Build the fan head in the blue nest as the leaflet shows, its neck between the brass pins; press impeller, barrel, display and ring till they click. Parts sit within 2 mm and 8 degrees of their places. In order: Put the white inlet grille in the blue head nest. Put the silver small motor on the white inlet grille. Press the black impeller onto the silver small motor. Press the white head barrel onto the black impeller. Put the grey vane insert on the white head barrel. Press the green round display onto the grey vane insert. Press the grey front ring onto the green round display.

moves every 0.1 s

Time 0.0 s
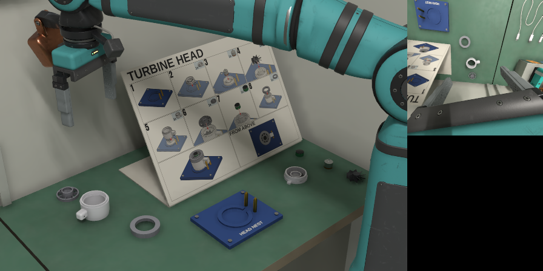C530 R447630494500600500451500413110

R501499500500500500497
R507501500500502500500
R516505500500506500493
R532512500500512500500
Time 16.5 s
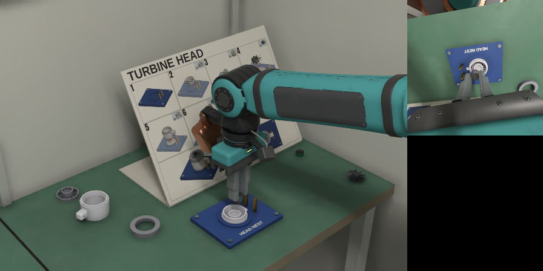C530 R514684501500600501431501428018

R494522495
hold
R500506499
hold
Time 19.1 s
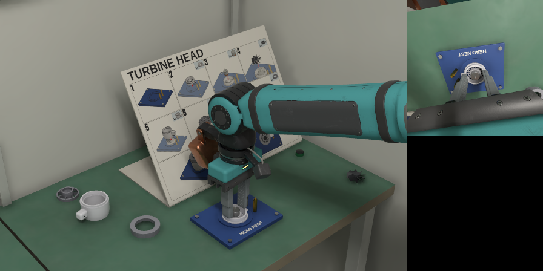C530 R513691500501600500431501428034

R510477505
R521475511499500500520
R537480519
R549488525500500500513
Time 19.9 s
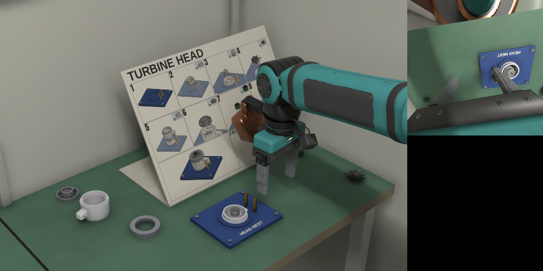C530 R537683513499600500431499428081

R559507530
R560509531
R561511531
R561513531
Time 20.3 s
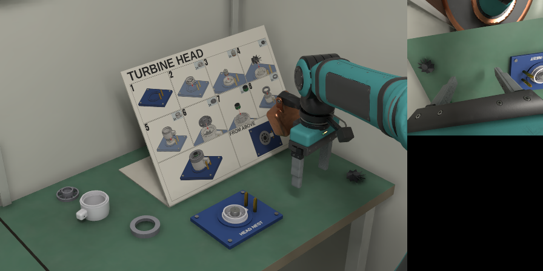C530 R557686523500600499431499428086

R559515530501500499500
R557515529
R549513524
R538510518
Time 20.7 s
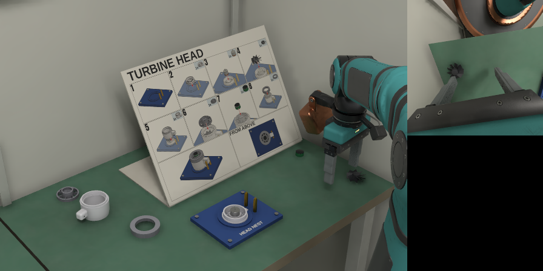C530 R575690533500600500431500428086

R524507511
hold
hold
hold
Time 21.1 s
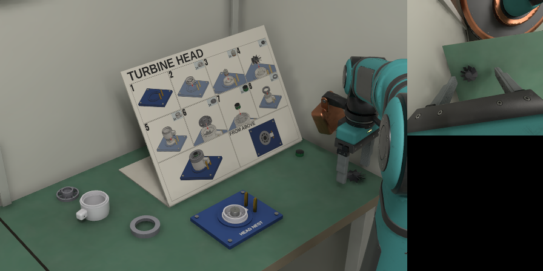C530 R581692536500600500431500428086

hold
R501504500
R500508500
R500512500
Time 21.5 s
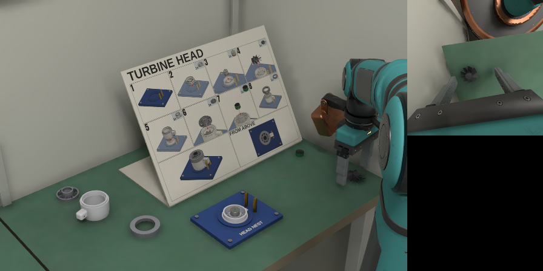C530 R581694536501600500431500428086

R500511499
R501508499
R501504499
hold
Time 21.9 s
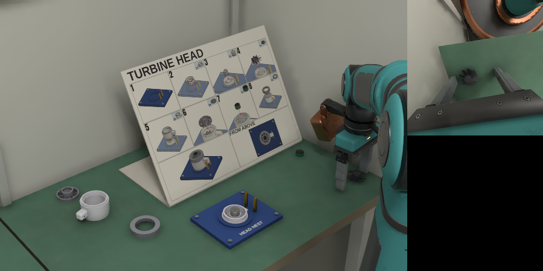C530 R581697536501600500431500428086

hold
R500500499500500500460
R500500500500500500460
R501500500500500500460
R501499500
R501499499
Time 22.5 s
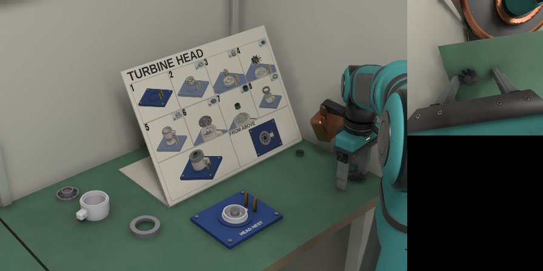C530 R581697536501600500431500428065

R501499499500500500467
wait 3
R500499499
hold
hold
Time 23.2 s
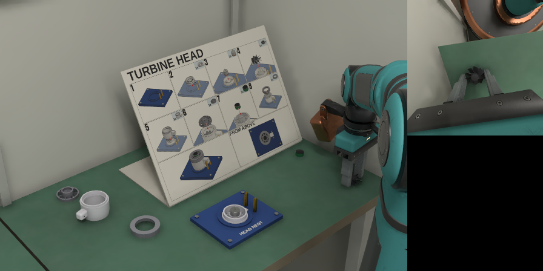C530 R581697536501600500431500428040

hold
R501494500
R500488499
R497477498500499500500
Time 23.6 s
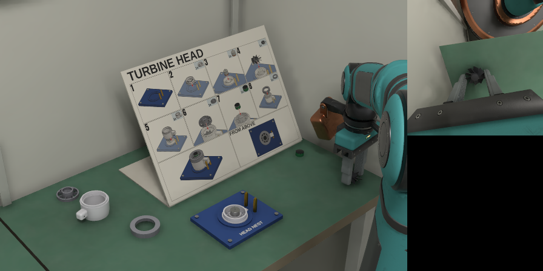C530 R581695536501600500431500428040

R492468495500496500500
R477466487500489501500
R461470478500481501500
R447479471500475501500
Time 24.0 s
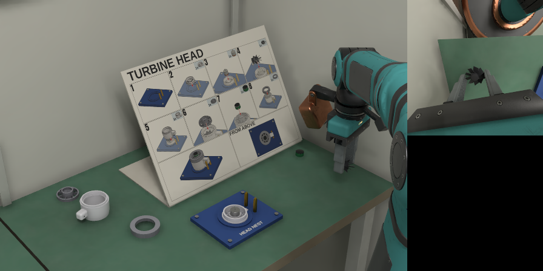C530 R572685531501600500442501419040

R440487468500472501500
R439493467500471501500
R439496468500471501500
R440497468499471501500
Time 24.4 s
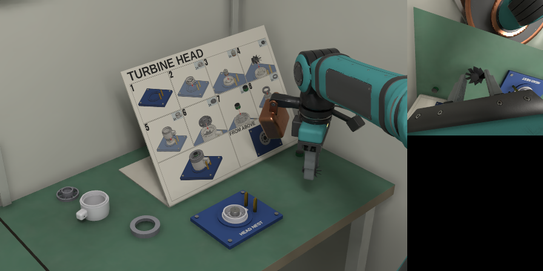C530 R552682521501600501471501404040

R441497469499472501500
R442497469499472501500
R443497470499472501500
R442497469499472501500
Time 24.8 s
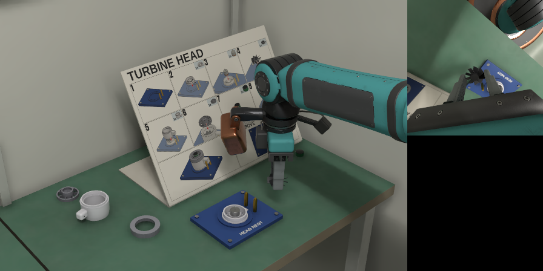C530 R533681510501600501503501400040

R441498469499472501500
R446503471499474501500
R456510477499479501500
R470515484499486501500
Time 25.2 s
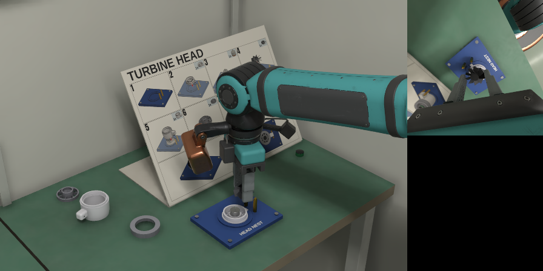C530 R516683501501600501531500405040

R484516492
R494513496
R499508499500499501500
hold
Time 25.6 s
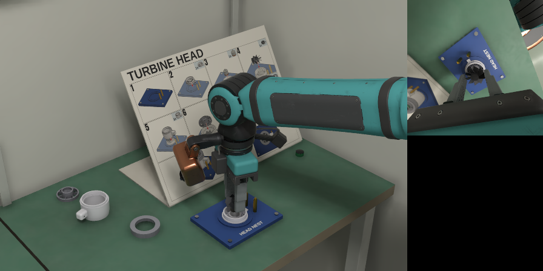C530 R513687500500600500535500406040

R500500500
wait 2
R500504499
R500508498
R500510499
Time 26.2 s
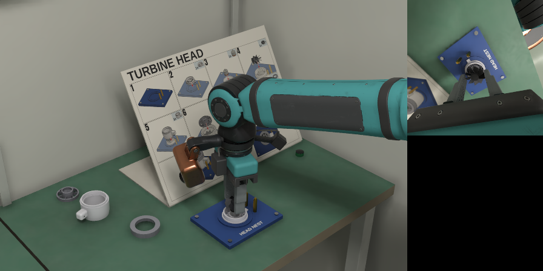C530 R513688500500600500535500406040

R501509500
R501508500
R501508500
R501511500
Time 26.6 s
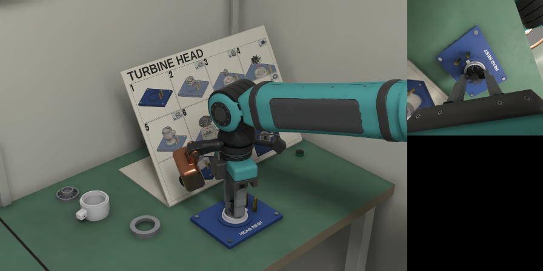C530 R513690500500600501535500406040

R501514500
hold
hold
hold
R501514499
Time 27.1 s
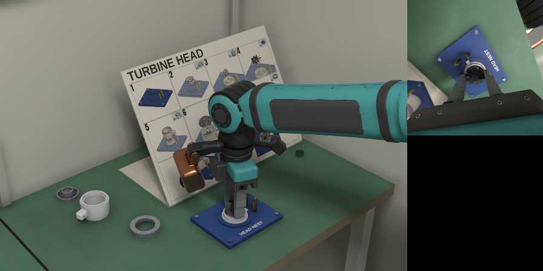C530 R513690500500600501535501406040

R501515499
R501515499
R501514500
hold
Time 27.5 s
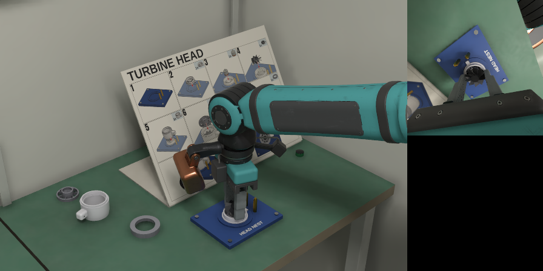C530 R513691500500600501535501406041

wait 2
R501505500
R501500500
R501498500
R501498500500500500513
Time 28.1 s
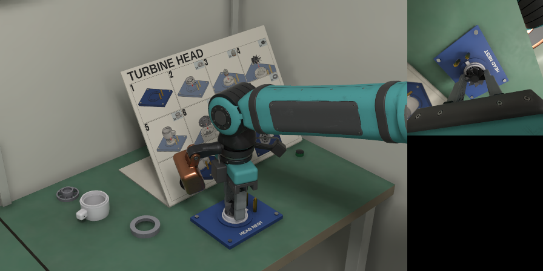C530 R513691500500600500535500406040

hold
hold
hold
hold
R500495500
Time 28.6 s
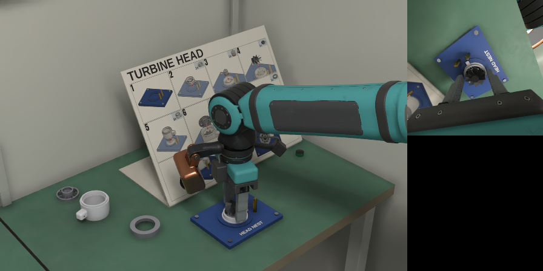C530 R513691500500600500535500406053

R500491500
R500486500
R499483499500499500504
R492479494500491500500
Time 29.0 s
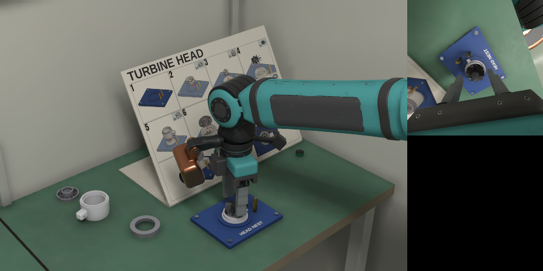C530 R513687500500600500536500407057

R482477489500481500506
R470481482500469500500
R462488478499461500505
R458495476499457500500
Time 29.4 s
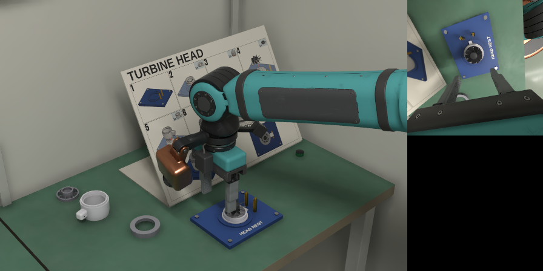C530 R503681494500600501565500424067

R456498475499455500505
R454500476500455500500
R450500479500455501505
R444502485499456501500
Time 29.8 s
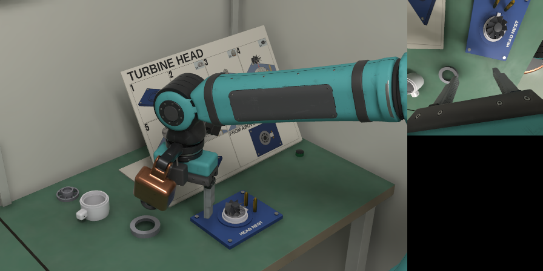C530 R487681486500600501594500467077

R438503493499458501500
R435504505499465500500
R435505517500473500500
R438506529500483500500
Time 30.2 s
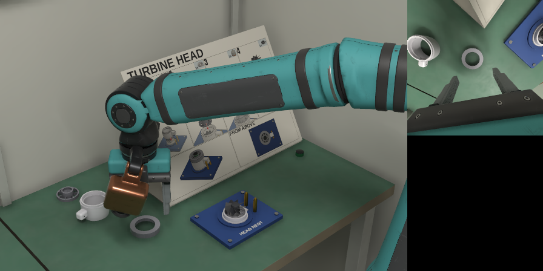C530 R466683488501600500600499506077

R442507537500491501503
R446507542
R449507542
R459506536
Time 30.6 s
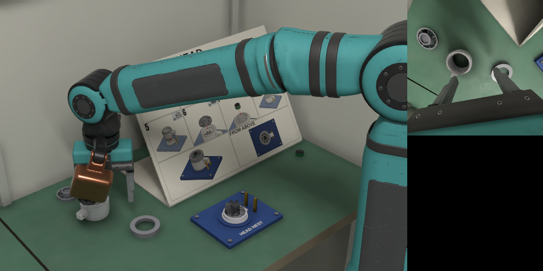C530 R447685501500600500599500511080

R469504527
R483502515
R492500507
R498499502
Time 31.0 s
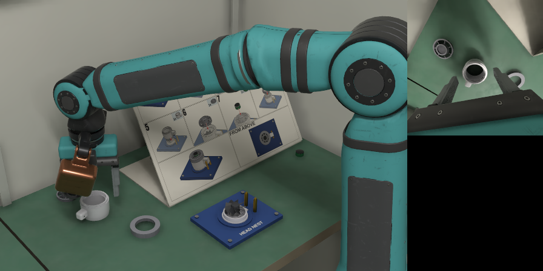C530 R441687507500600500599500511080

hold
R501498500500500500500
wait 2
R501506499
R501512499
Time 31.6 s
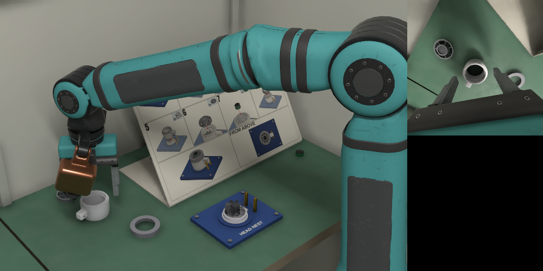C530 R441687507500600500599500511080

R500517499
R500516499
R501512499
R501507500
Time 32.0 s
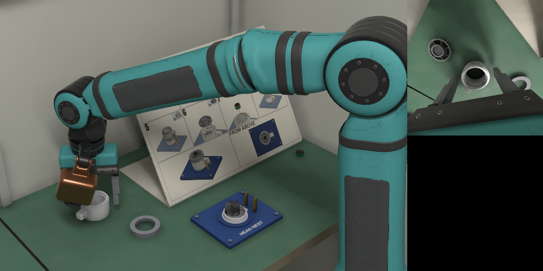C530 R441692507500600500599500511080

R501502500
hold
R501499500500500500469
hold
